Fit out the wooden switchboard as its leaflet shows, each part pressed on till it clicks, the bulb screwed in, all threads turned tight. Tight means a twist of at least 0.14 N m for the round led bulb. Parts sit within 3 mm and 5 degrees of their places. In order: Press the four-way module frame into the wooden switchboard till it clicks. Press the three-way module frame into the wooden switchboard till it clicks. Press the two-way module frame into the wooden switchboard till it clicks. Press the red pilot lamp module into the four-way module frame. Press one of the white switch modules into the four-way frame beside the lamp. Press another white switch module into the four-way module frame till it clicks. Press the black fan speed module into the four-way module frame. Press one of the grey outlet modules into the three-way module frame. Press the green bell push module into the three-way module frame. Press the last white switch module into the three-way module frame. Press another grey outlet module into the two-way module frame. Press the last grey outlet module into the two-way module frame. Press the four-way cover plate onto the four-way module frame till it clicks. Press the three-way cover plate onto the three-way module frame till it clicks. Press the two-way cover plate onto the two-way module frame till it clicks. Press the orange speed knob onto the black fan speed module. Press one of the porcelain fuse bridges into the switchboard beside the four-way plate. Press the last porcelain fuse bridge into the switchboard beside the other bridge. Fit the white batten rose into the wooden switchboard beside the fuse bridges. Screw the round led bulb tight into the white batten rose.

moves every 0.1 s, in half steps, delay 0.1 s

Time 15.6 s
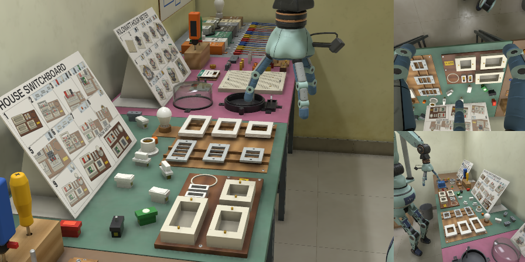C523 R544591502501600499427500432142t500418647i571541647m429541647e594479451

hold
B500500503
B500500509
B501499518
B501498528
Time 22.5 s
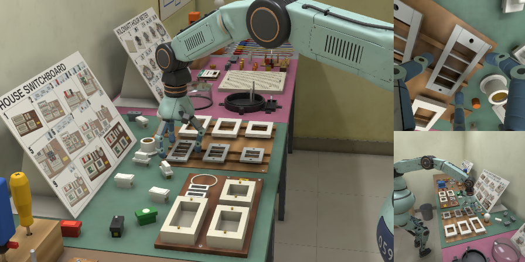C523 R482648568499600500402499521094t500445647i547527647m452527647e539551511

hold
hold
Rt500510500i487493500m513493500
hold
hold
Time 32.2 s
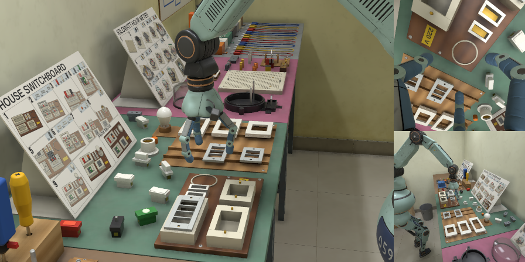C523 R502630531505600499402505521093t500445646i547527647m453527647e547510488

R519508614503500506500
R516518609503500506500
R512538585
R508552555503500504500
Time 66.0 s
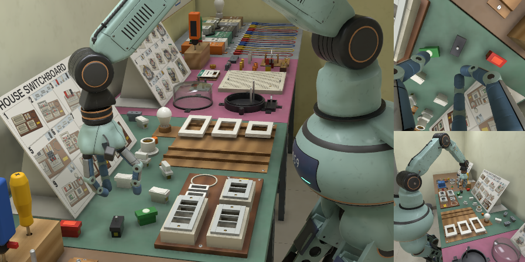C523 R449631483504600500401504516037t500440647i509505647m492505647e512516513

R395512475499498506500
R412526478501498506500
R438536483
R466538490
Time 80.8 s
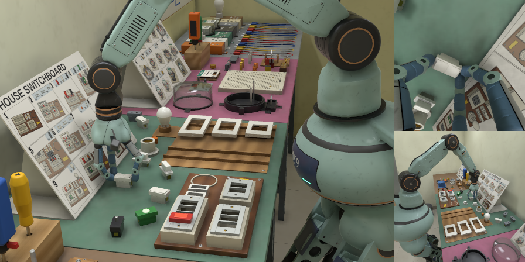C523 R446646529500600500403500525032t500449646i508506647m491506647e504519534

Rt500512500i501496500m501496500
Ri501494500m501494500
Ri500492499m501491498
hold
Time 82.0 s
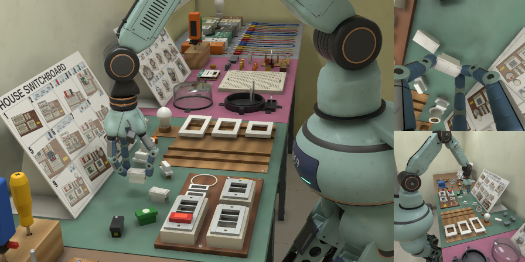C523 R459635512499600501403499524031t500451648i509506648m492506647e514507527

R571486405498498500500
R569486405498498500500
R568486408500498500500
R560488419500498500500
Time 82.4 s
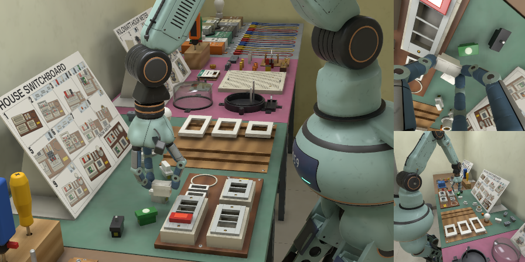C523 R475632491498600500403498523031t500451648i509506648m492506647e524501518

R548490434
R533500457
R518510476
R506510491
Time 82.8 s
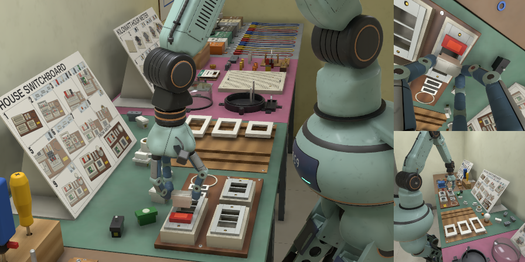C523 R485631479497600501402497522031t500451648i509506648m492506647e529499512

hold
hold
hold
R498506502498500500500
R496512503496500501500
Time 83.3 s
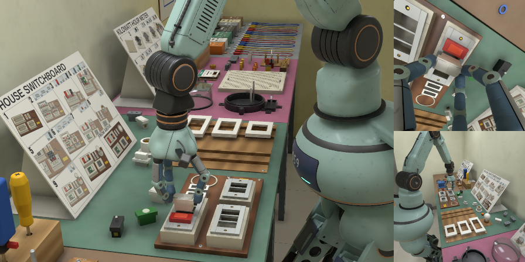C523 R485632478498600500402498522031t500451648i509506648m492506647e529500511

R498514502
R500514500
R500512500
R500508500
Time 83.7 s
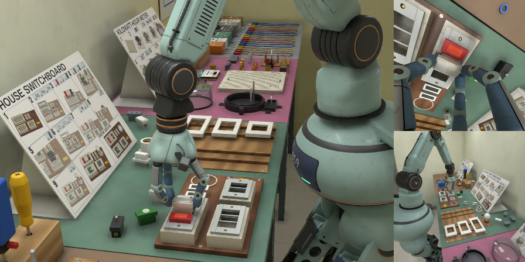C523 R485634478497600499402498522031t500451648i509506648m492506647e527501511

R500506500
R500508500
R500512500
R500514500
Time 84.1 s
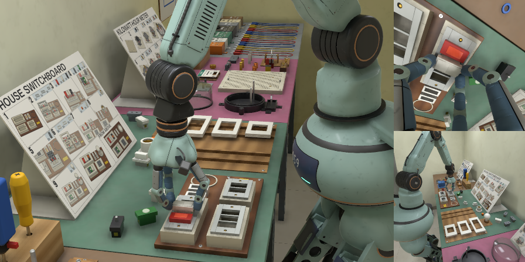C523 R485636478497600499402498522031t500451648i509506648m492506647e527502510

R500512500
R498510500
hold
hold
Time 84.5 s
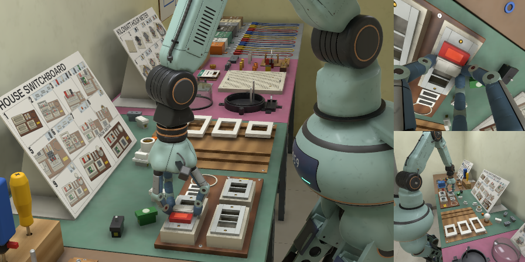C523 R485639478497600499402498522031t500451648i509506648m492506647e525504509

hold
Rt500488500i499499499m499499499
Rt500475497i498499497m499498498
Rt500469494i498498497m498498498
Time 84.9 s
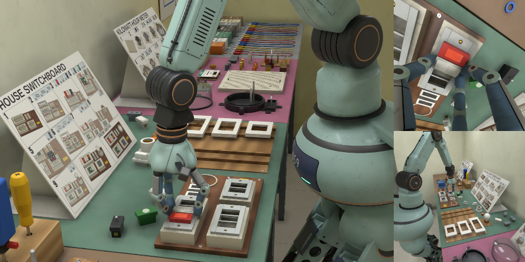C523 R484639478497600499402498522032t500448648i509505647m492505647e525504509

Rt500488498i498498497
Rt500506501i499499499m499499500
Rt500514503i499499500m499499501
Ri500499502m500499502
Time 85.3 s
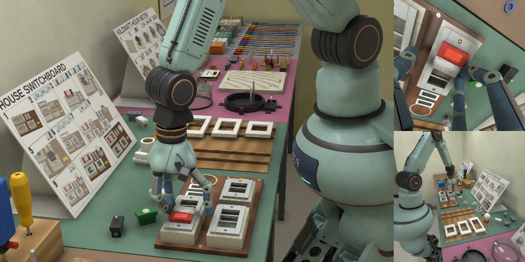C523 R484639478497600499402498522046t500427645i508505645m491505645e525504509

hold
hold
hold
hold
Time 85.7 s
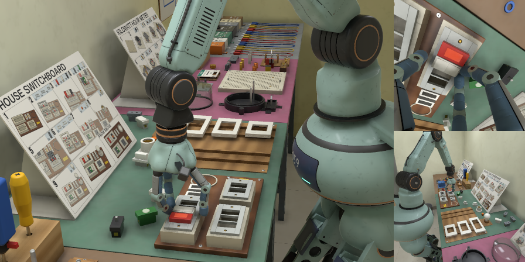C523 R484639478497600499402498522040t500436647i508505647m491505647e525504509

R496500503
R493500503
R494492501t500501500i501500499m501500499
R496484501t500502500m501501499
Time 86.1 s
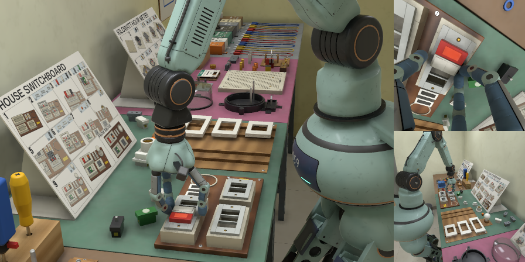C523 R483639479497600499402498522039t500436647i508504647m491504647e525504509

R500478500t500503500i501501500
R502480500
R506486497t500502500
R513492495502500498500
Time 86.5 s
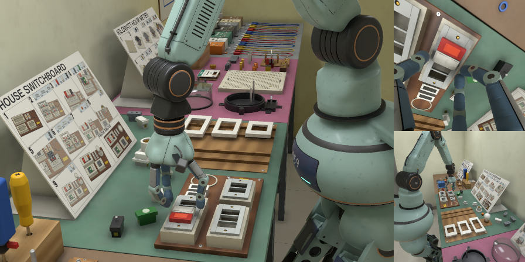C523 R484634479497600499402498522038t500439647i509505647m492505646e527502511

R523498494
R531502492501498496500
R527506493
R517510495
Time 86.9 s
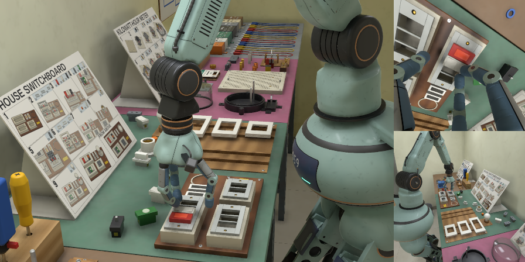C523 R489634477500600500402500521037t500440647i509505647m492505646e529501510

R508514498
R502514500
R500516500
R500520500
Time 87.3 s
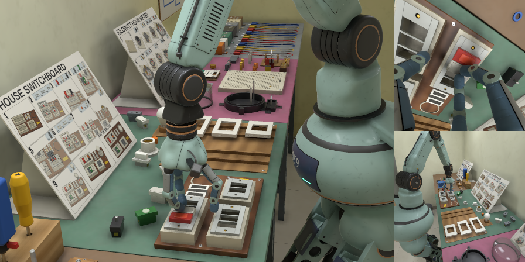C523 R490636477500600500402500521037t500440647i509504646m492504646e528502509

R500524500m500502501
R502530500i500503503m500503503
Ri500505504m500505504
R504526499i499506504m503506504
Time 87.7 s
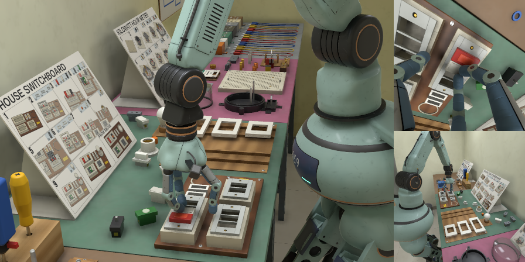C523 R490637477499600499402499521036t500440647i508503645m491503645e528502508

R504516499i500508504m503507503
R502506500
R500492500
R498480500i501500498m498499498
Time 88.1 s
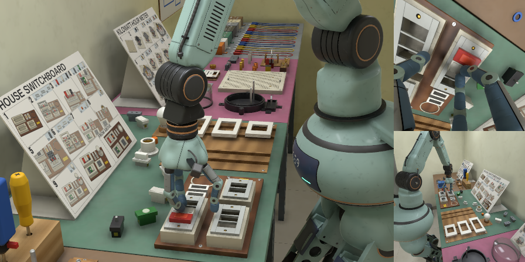C523 R491636477500600500402500521038t500440647i508507648m493507648e528502509

R498482500i501496497
R500492500m498497499
R500498500
hold
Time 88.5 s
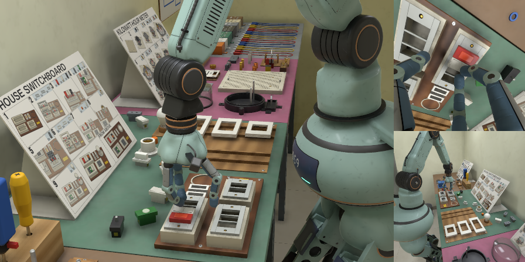C523 R490633477500600500402500521038t500440647i509505646m491505646e530500510

R498498502
R491486516
R479474537500502500500
R461478571500510500500
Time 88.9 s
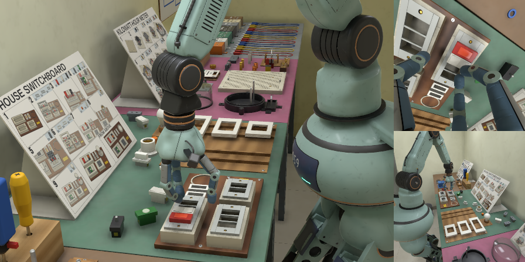C523 R489631479500600499402500521038t500440647i509505646m491505647e530499511

R443488596502516500500
R436500610502520500500
R437510608500522500500
R449528587500518500500
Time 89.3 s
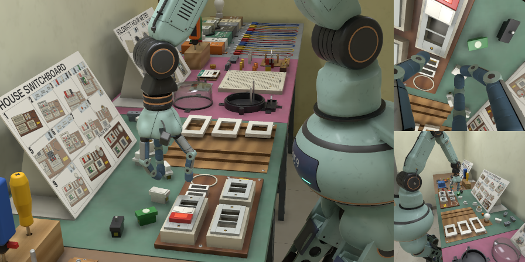C523 R476629500500600499406500533038t500440647i509505646m491505647e527498521

R462544566502512502500
R477548537502506502500
R492542514
R498524502
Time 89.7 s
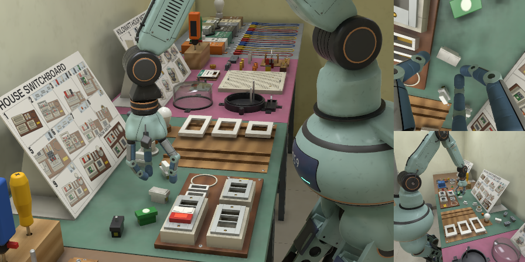C523 R469638512500600500409500540038t500440647i509505646m491505647e518504526

R500508500
hold
hold
R500506498
R498512498
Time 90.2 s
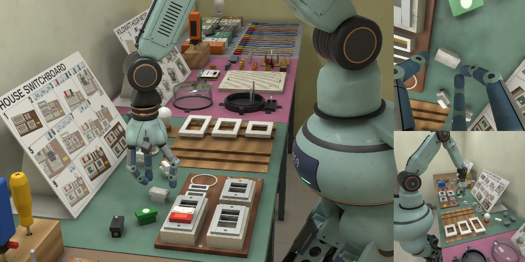C523 R469640512500600500409500540038t500440647i509505646m491505647e517505526

R498518498
R498522500
R500518500
R502512500
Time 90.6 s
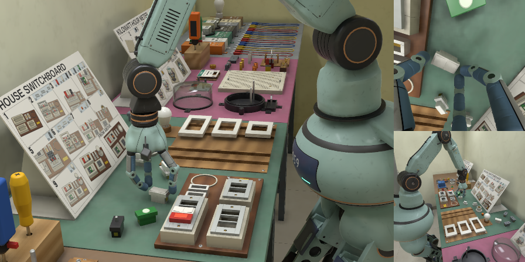C523 R469644512500600500409500540038t500440647i509505646m491505647e514508525

R504508497
R504506497
R502504500
hold
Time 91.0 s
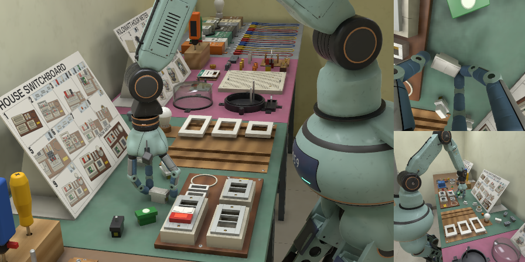C523 R469646511500600500409500540038t500440647i509505646m491505647e514509524

hold
hold
Rt500511500
hold
hold
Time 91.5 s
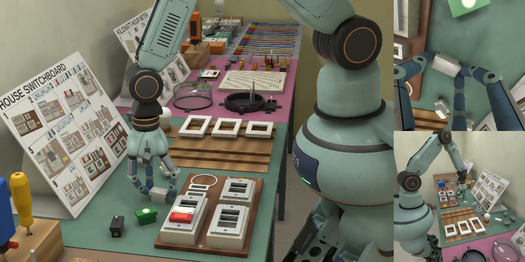C523 R469646511500600500408500540034t500446647i509505646m491505647e513509524

Rt500506499
Rt500509499i499499501m501498499
Rt500511499i499498501m501497499
Rt500511498i498496500m502495498
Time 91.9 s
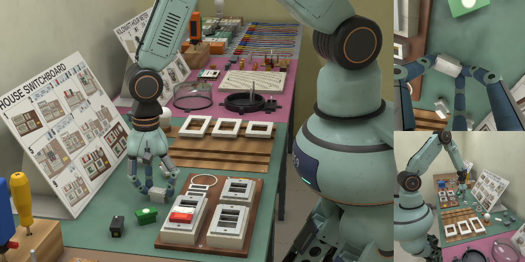C523 R469646511500600500408500540032t500450646i509507647m491507647e513509524

Rt500511498i498495499m502494497
Rt500511499i498493498m502492497
hold
hold
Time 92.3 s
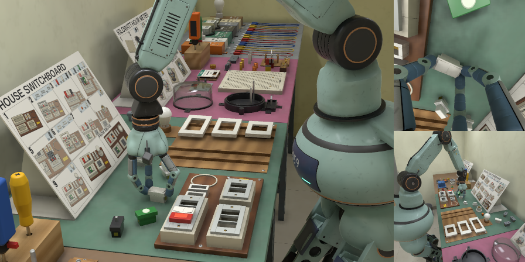C523 R469646511500600500408500540031t500451646i508506648m491506647e514509524

R502476498
R505450493500498500500
R520436468500492502500
R537436440499484504500
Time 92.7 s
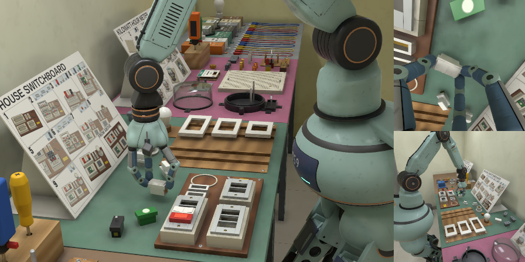C523 R470639510499600500408499539031t500451647i508506648m491506647e517506525

R547454418497480505500
R554476408497480505500
R549488417498484502500
R542492431498488502500
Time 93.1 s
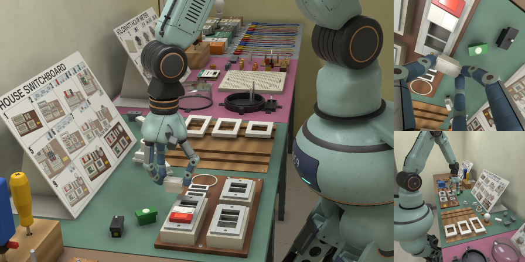C523 R481630492495600498403496526031t500451647i508506648m491506647e528498520

R528504454
R514512477
R504510491
hold
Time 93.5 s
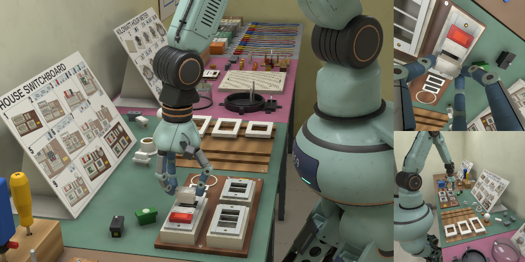C523 R486631484495600498403495522031t500451647i508506648m491506647e531497515

R500500500
hold
hold
R500506500496498499500
R498512500494496499500
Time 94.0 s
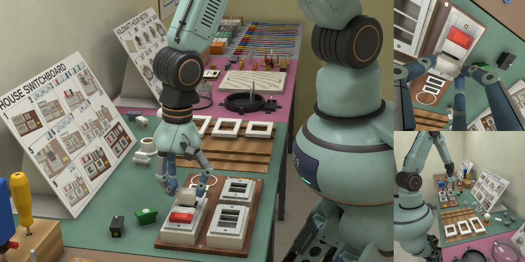C523 R486631484495600497403495522031t500451647i508506648m491506647e530497515

R498516502
R500514500498500500500
R500512500
R500508500
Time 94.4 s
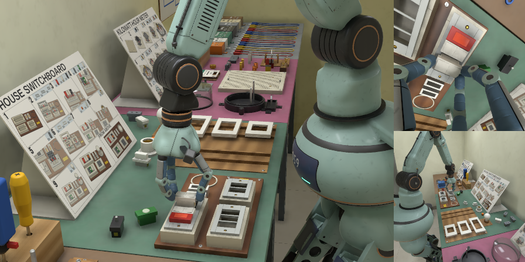C523 R486634484495600494402497521031t500451647i508506648m491506647e528499514

R500508500
R500508500
R500510500
R500512500
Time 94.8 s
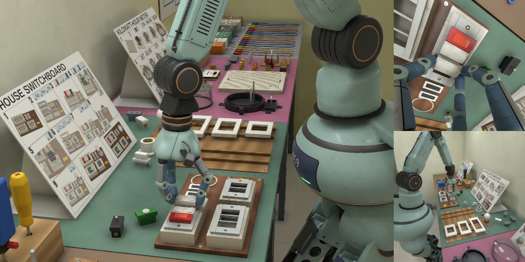C523 R486636484495600494402497521031t500451647i508506648m491506647e527500514

R500512500
R498508500
R498504500
hold
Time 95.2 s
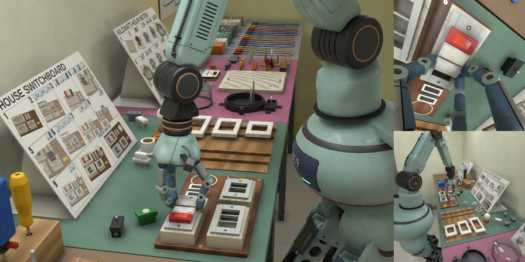C523 R486638484495600494402497521031t500451647i508506648m491506647e526501513

R500500500
hold
Rt500488500i501499499m501499500
Rt500478498i501498497m501498499
Rt500472496i501498497m502497500
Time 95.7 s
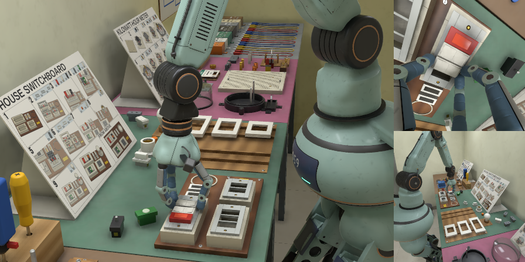C523 R486639484495600494402496521035t500445647i508505647m491506647e526501513

Rt500492499i501497497
Rt500507501
Rt500512502i499497501m501497499
Rt500508501i498498503m501498498
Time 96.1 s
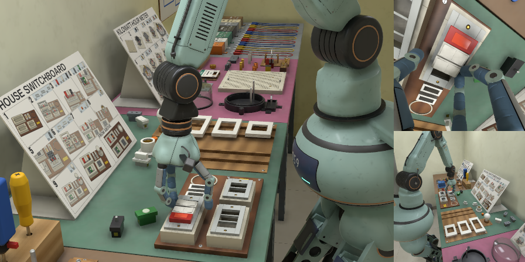C523 R486639484495600494402496521042t500433646i510505645m492505647e526501513

hold
hold
hold
R496500501
R492498502
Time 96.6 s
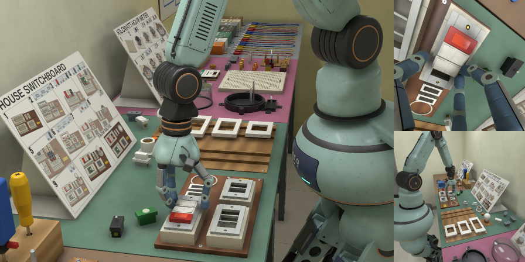C523 R486639484495600494402496521038t500439646i508504648m492505646e526501513

R494492501t500501500i500501498m499501501
R498484500
R500480502i501502499
R502480500
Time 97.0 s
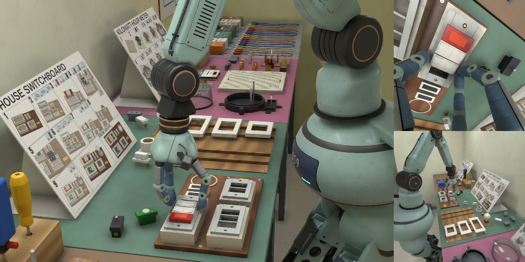C523 R484637484495600494402496521037t500439646i508504646m492504647e526501514

R506486497502500500500
R513492495504500497500t500501500
R523498494505500495500
R529500492507500493500
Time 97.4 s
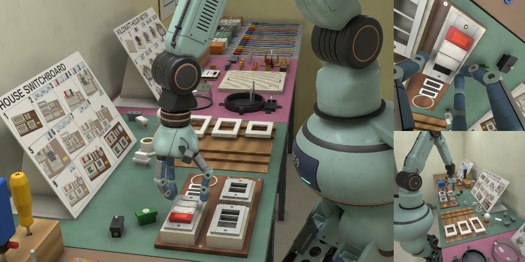C523 R486634484496600495402497521038t500440646i509505646m491505647e529499514

R525506493507500495500
R517512495506500497500
R507516497
R502516500500500498500
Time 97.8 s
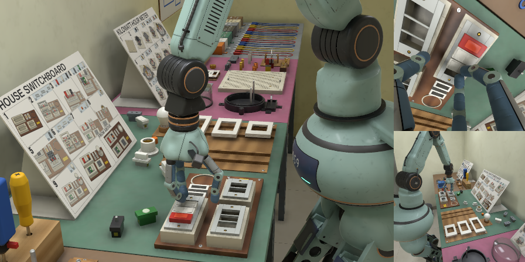C523 R491635483499600500402499521037t500440646i509505646m491505647e529499512

R500516500
R500518500
R502524500i500500501
R502530500i499501502m499502502
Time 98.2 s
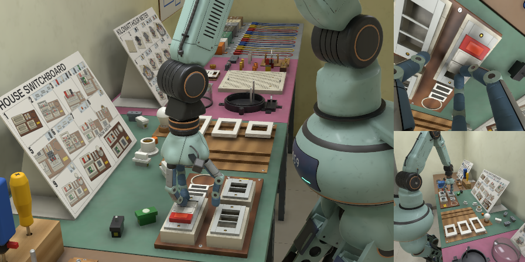C523 R491637483500600500402500521036t500440646i509504646m492504646e528500511

Ri499502503m499504503
R504526499i497503503m499505504
R504516499m501506504
R504504501
